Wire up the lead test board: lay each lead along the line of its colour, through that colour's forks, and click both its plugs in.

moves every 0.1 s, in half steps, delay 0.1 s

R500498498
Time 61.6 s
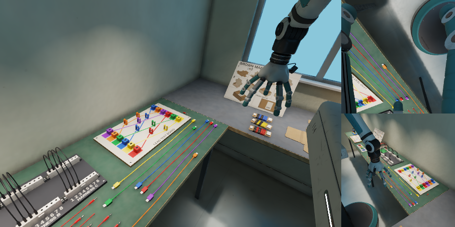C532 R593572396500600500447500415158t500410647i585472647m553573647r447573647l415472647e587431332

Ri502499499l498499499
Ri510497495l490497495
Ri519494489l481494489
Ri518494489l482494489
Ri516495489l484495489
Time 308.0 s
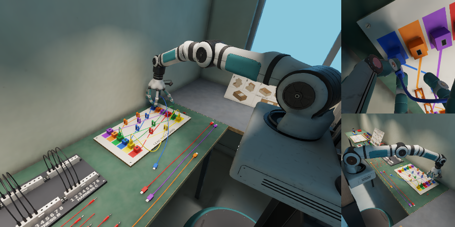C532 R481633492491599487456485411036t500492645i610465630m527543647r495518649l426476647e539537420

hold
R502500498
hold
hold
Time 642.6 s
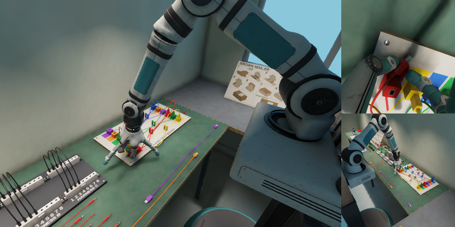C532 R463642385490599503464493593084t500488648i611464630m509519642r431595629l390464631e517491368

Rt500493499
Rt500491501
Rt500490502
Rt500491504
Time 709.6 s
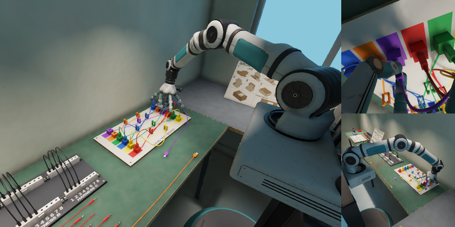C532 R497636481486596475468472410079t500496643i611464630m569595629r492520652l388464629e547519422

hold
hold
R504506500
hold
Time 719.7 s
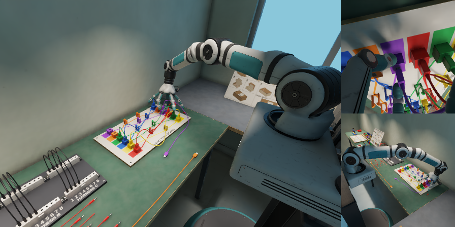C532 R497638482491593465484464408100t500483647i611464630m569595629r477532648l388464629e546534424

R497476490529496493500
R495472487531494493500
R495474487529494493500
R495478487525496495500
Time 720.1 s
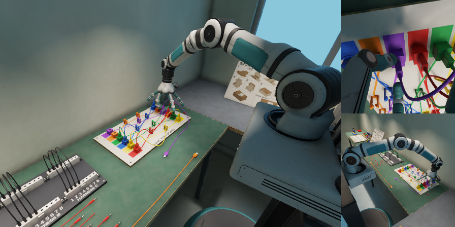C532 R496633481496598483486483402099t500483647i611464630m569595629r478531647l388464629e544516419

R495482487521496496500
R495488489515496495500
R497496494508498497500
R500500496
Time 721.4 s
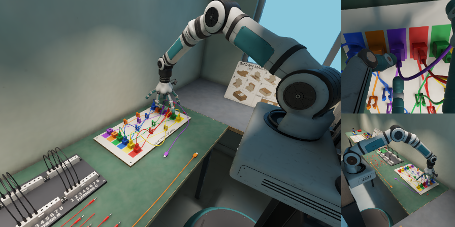C532 R495630479500600500489500401090t500483647i589471645m569595629r486520647l388464629e541505413

Ri478507506
Ri477507504
Ri477507502
Ri477507500
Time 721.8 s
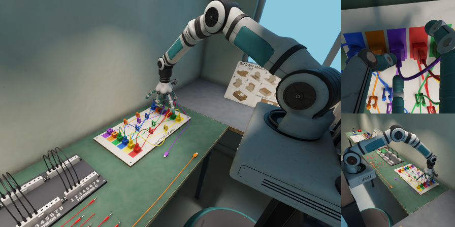C532 R495630479500600500489500401089t500483647i562480652m569595629r487518647l388464629e541505413

Ri477508498
Ri478507497
Rt500507500i499500497r506492500
Ri484505498
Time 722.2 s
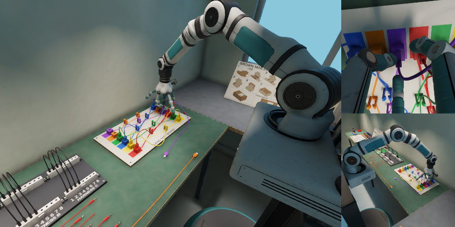C532 R495630479500600500489500401088t500484647i535488651m569595629r487518647l388464629e541505413

Rt500505500i491503501r506492500
Ri491503501r505493500
Ri491503500
Ri489504499r502497499
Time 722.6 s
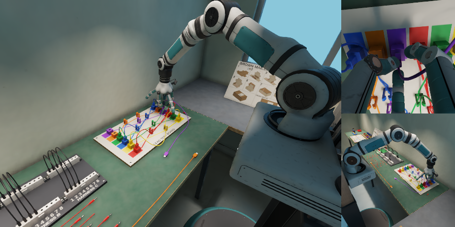C532 R495630479500600500489500401077t500490647i527491651m569595629r494509648l388464629e541505413

Ri488504498
Ri487505496
Ri489504496
hold
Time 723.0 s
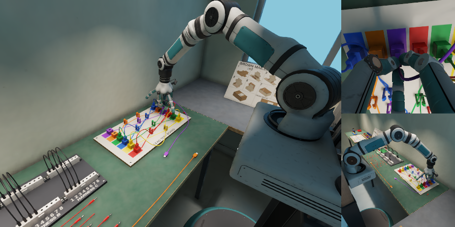C532 R495630479500600500489500401075t500490647i513496649m569595629r495507646l388464629e541505413

hold
R502500498
R502504498
R502506498
R502508496
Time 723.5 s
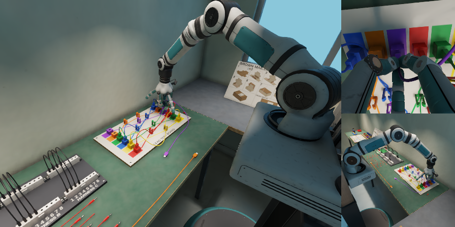C532 R495631479500600500489500401075t500490647i511497648m569595629r495507646l388464629e541505413

R502512496i495501498r500500501
R502514496i492501497r500500502
R504516496t500501500i490502496r501501502
R504518496i488503494r500502503
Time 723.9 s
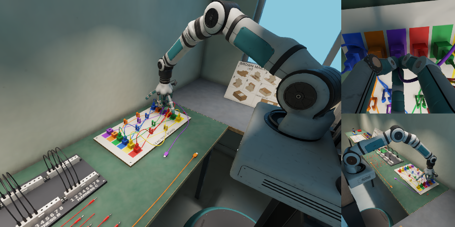C532 R495631479500600500489500401074t500489647i510497648m569595629r495505646l388464629e541506413

R504518496t500503499i487504492r500504503
R504522496
hold
R506522497t500501499i497501498r500502500
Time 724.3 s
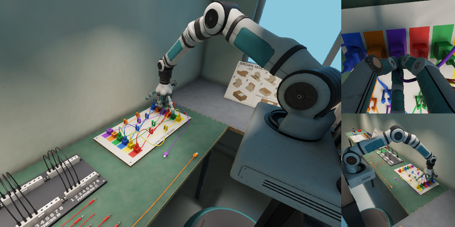C532 R495632479500600500489500401074t500490647i510497648m569595629r495505647l388464629e541506413

Ri496502496r500504500
Rt500501498i494503495r500505499
Ri492503494r500506501
R504516496i490504494
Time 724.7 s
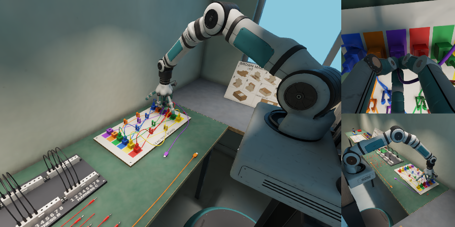C532 R495632479500600500489500401075t500490646i510497647m569595629r494507645l388464629e541507413

R503506494t500501500i489504494r504503503
R500496496
R500494496t500500502i497500500r504497501
Ri495500499r504497500
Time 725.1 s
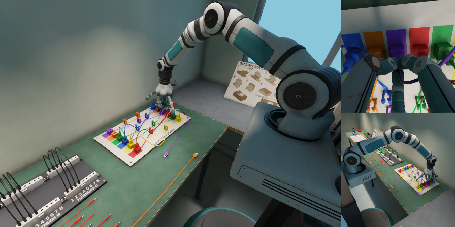C532 R495632479500600500489500401075t500490646i509498647m569595629r495507647l388464629e541506413

Ri495500500
Ri494501499
Rt500490500i507497501r496507501
Rt500487499i509497501r495508501
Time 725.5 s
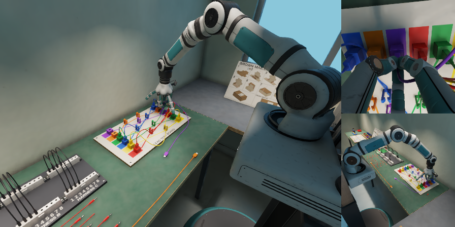C532 R495631479500600500489500401075t500489648i508497648m569595629r495506648l388464629e541506413

Rt500487498i509497501r495508501
Rt500487499i510497500r494508500
Rt500492500i510498500r494508500
Rt500496501i510498500r494508500
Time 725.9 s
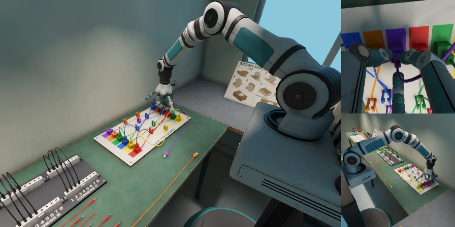C532 R495632479500600500489500401094t500472646i518493648m569595629r489515648l388464629e541506413

Rt500501500i508498499r495507499
Rt500501500i504499498
Rr498502499
hold
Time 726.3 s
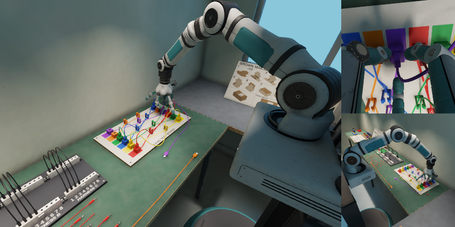C532 R495632479500600500489500401100t500471647i526492647m569595629r484523647l388464629e541506413

hold
R500492500
R500486502
R499474506
R499462512
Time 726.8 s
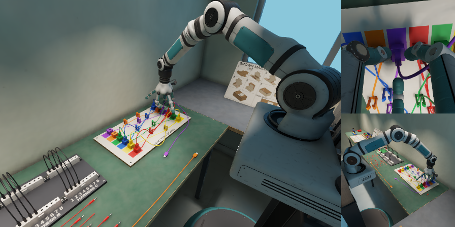C532 R495630479500600500489500401101t500471647i527491647m569595629r483523647l388464629e541505413

R498444516
R499430514
R499412508
R502408502
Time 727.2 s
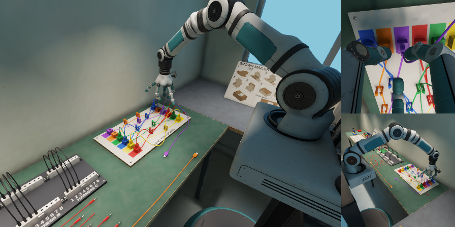C532 R494617482500600500489500401101t500471647i527491647m569595629r483523647l388464629e543501412

R502440498
R502480498
hold
hold
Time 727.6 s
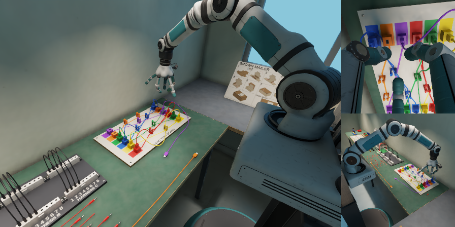C532 R494607483500600500489500401101t500471647i527491647m569595629r483523647l388464629e545494409

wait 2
Rt500508500i506498500m498497502r497504499
R500498498i512496503m493491509r496505500
Ri512496503m493491508r496505500
Ri512496503m493491508r495507501
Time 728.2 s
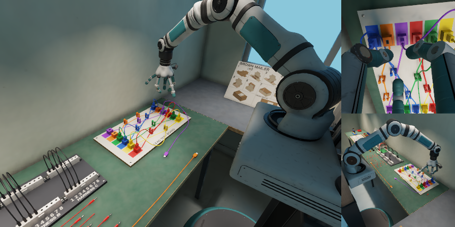C532 R494607483500600500489500401096t500477647i532490647m567592632r481526647l388464629e545494409

Rt500501500i512496502m493490507r495507500
Ri512496501m493490507r495507501
Ri512496501m493490506r495507500
Ri512496500m493490506r495507500
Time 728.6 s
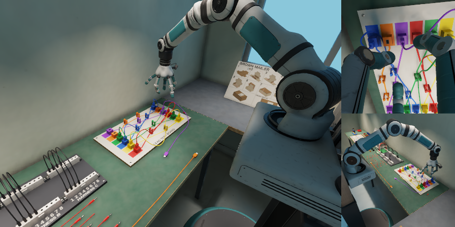C532 R494607483500600500489500401091t500479647i546485651m558580642r476533647l388464629e545495409

Ri511496499m493490505r495507500
Ri509497499m492489505r495507500
Ri509497498m492489504r495507499
Ri509497498m492489503
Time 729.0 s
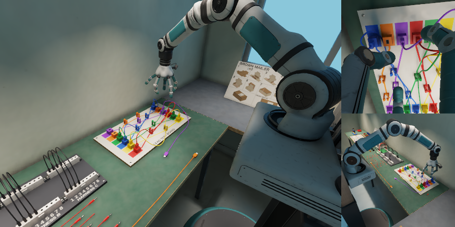C532 R494607483500600500489500401088t500480647i559481650m550569648r470541647l388464629e545495409

R503498494500504500500i509497498m492489503
R505500472502518500500i509497498m492489502
R505502448502532500500i507498498m492489502
R506504426502546500500m492489501
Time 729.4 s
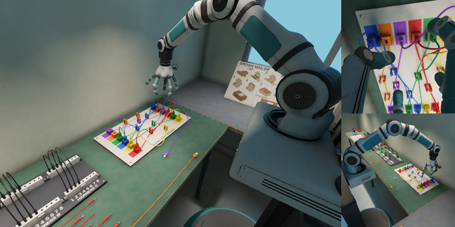C532 R494607480500600500483500401081t500479647i570477648m540555652r467546647l388464629e545493408

R507506412500556500500m492489500
R510506407500560500500m492489500
R510506407500560500500m492489499
R510508407500560500500m492489499
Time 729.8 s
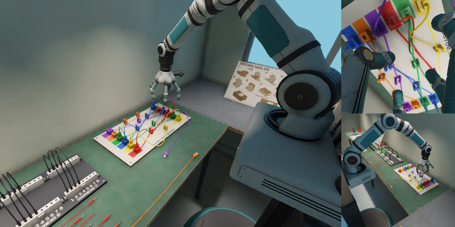C532 R496609462500600501447501415070t500479647i574476647m531542653r466546646l388464629e546482399

R510508408500560500500m492489498
R508506408500560498500m492490497
R508506408500560498500m493490497
R509508410500560500500m493490496
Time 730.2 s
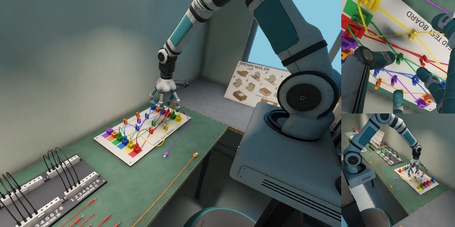C532 R497611442501600502415502448060t500479647i574476647m521529651r466546646l388464629e546475390

R511508411500560500500m494491497
R509508412500560500500m495493498
R509510414498560500500m497496499
R508518418498560500500
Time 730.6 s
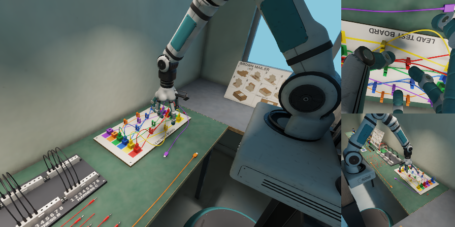C532 R499613422502600502400503491051t500479647i574476647m514519647r466546646l388464629e546469381

R510528421498560498500
R512538425498560498500
R511548431500560500500
R510562441500556500500
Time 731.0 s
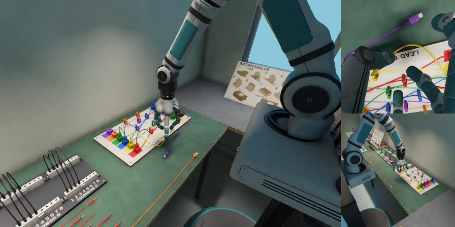C532 R501619405504600500407504536050t500479647i574476647m512517647r466546646l388464629e543469376

R509570453498548500500
R507566475498530500500
R505554492500512502500
R504530498
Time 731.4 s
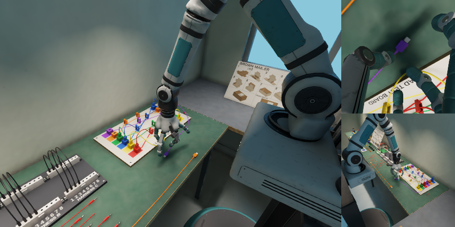C532 R502633395505600498424505565050t500479647i574476647m512517647r466546646l388464629e533476377

R502508500
R500498502500500500500
hold
R502498500
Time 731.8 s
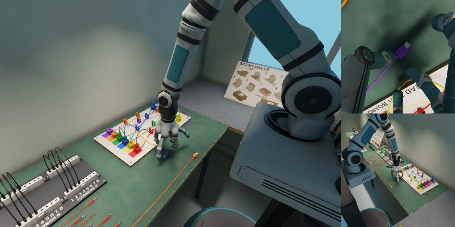C532 R502638394504600499425504566050t500479647i574476647m512517647r466546646l388464629e531479378

R504502500
R504518502
R504536502
R502538502
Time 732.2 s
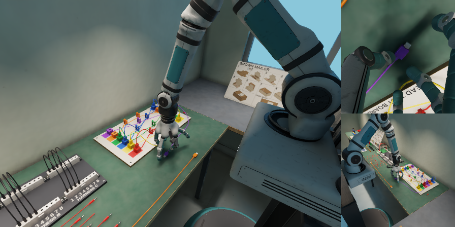C532 R503639395504600499425504566050t500479647i574476647m512517647r466546646l388464629e530481379

R502528500
R502514500
hold
Rr500501501
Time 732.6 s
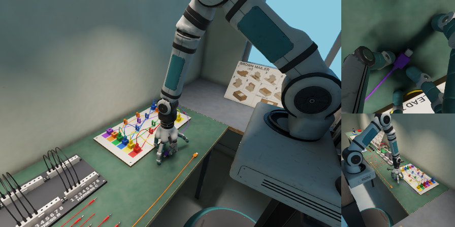C532 R502646395504600499425504566049t500479647i574476647m512516647r466546646l388464629e526486381

hold
Rt500504500m497496500r500502502
hold
Rm497496500
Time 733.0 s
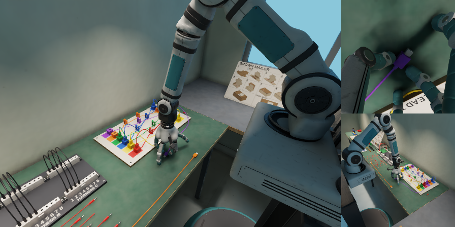C532 R502645395504600499425503566047t500481647i574476647m511515647r467546647l388464629e526486381

R504502500498500500500m497496500r499503501
Rm497496500r499503500
Rm497496499r498503499
R502502500t500502499m496495498r497503498
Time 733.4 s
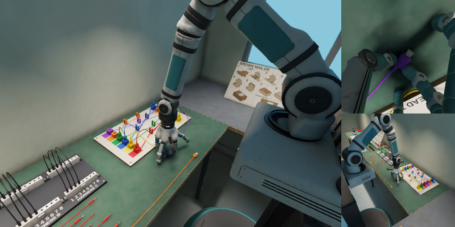C532 R503645395504600499425503566043t500483647i574476647m508511648r467546647l388464629e527485381

Rm496494497
Rt500504498m496494497
Rt500505497m496494496r501499500
Rt500506497r501498501
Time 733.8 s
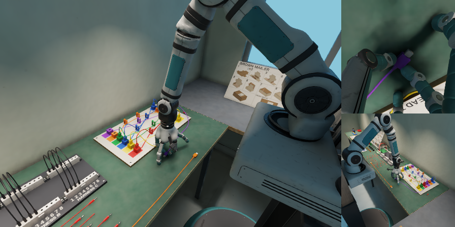C532 R502646395504600499425504566044t500483647i574476647m507510647r465549646l388464629e526486381

Rt500506497r502498501
Rt500507497m498494496r502497501
Rm499493496r502496501
Rm500492496r503494502
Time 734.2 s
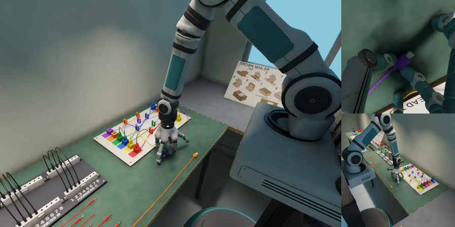C532 R502646395504600499425504566042t500484646i574476647m506511647r466548646l388464629e526486381

hold
hold
hold
R504500496
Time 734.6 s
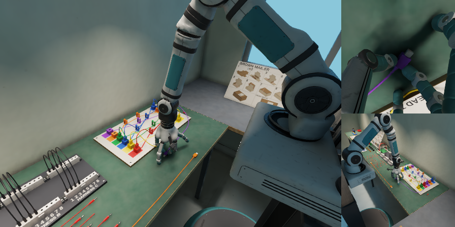C532 R502645395503600499425503566042t500484646i574476647m508511647r466547648l388464629e527485381

R504498496
R504494498
R504490500t500499500m498499499r499502498
R502482500t500498501m497498499
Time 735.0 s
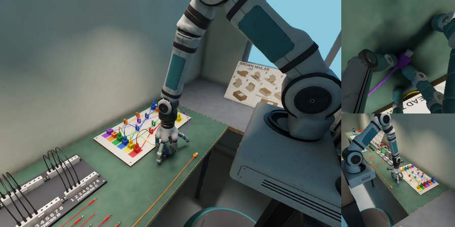C532 R503645395504600499425504566039t500484646i574476647m508511647r468543648l388464629e527485380

R502476500m496497499r498503499
R502468500m496495499
R502462500t500502500m497494498
R502462500t500505498
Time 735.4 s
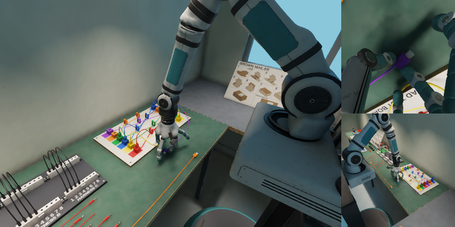C532 R503639395504600498425504566042t500481648i574476647m506510647r466546647l388464629e530481379

R502464500
R502478500
R502492500t500503498m503501499
Rt500504498m506502501
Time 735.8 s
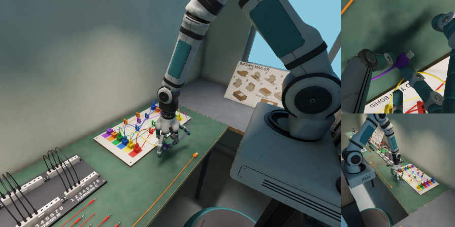C532 R503633395504600498425504566042t500482648i574476647m505510647r466546647l388464629e534476377

Rt500505497m507502500
Rt500505497m505499499
Rt500503498m501496498
Rt500501500m495493496
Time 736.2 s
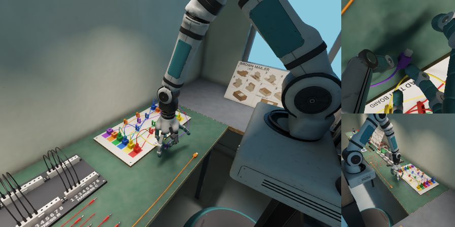C532 R503633395504600498425504566044t500486645i574476647m513513648r466546647l388464629e534476377

R504500502
hold
hold
hold
